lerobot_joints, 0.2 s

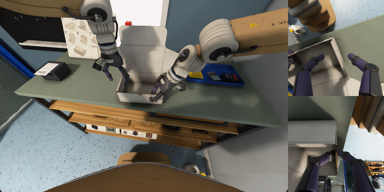R joints 118 21 -115 108 -39 13 12, 393 -38 62, 7 47 -88, -99 14 0, 0, tips 0 -5 145, 0 7 146. L joints 128 1 -124 76 -67 42 49, 449 125 115, 0 0 -100, 40 92 0, 63, tips 0 40 146, 0 -39 146. Torso joints 422. Base. Head 0 52. Camera 105 0 434, 62 0 -79, 0 -100 0
{"right_j1.pos": 117.8, "right_j2.pos": 20.7, "right_j3.pos": -115.4, "right_j4.pos": 108.4, "right_j5.pos": -38.6, "right_j6.pos": 13.3, "right_j7.pos": 11.5, "right_grip.pos": 0, "right_thumb_x.pos": 0.0, "right_thumb_y.pos": -5.5, "right_thumb_z.pos": 144.8, "right_index_x.pos": 0.0, "right_index_y.pos": 7.3, "right_index_z.pos": 145.5, "left_j1.pos": 128.4, "left_j2.pos": 1.3, "left_j3.pos": -124.1, "left_j4.pos": 76.1, "left_j5.pos": -66.8, "left_j6.pos": 42.4, "left_j7.pos": 49.3, "left_grip.pos": 50, "left_thumb_x.pos": 0.0, "left_thumb_y.pos": 40.2, "left_thumb_z.pos": 145.7, "left_index_x.pos": 0.0, "left_index_y.pos": -39.4, "left_index_z.pos": 146.2, "t1.pos": 422.3, "forward.pos": 0.0, "left.pos": 0.0, "turn_left.pos": 0.0, "pan.pos": 0.0, "tilt.pos": 51.6}

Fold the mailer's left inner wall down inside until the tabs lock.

{"right_j1.pos": 117.7, "right_j2.pos": 20.6, "right_j3.pos": -115.4, "right_j4.pos": 108.3, "right_j5.pos": -38.6, "right_j6.pos": 13.2, "right_j7.pos": 11.5, "right_grip.pos": 0, "right_thumb_x.pos": 0.0, "right_thumb_y.pos": 16.6, "right_thumb_z.pos": 131.7, "right_index_x.pos": 0.0, "right_index_y.pos": -29.7, "right_index_z.pos": 119.5, "left_j1.pos": 129.1, "left_j2.pos": 0.4, "left_j3.pos": -126.2, "left_j4.pos": 75.4, "left_j5.pos": -64.6, "left_j6.pos": 43.7, "left_j7.pos": 40.5, "left_grip.pos": 50, "left_thumb_x.pos": 0.0, "left_thumb_y.pos": 40.0, "left_thumb_z.pos": 145.7, "left_index_x.pos": 0.0, "left_index_y.pos": -39.9, "left_index_z.pos": 145.5, "t1.pos": 422.2, "forward.pos": 0.0, "left.pos": -0.2, "turn_left.pos": 0.0, "pan.pos": 0.0, "tilt.pos": 51.6}
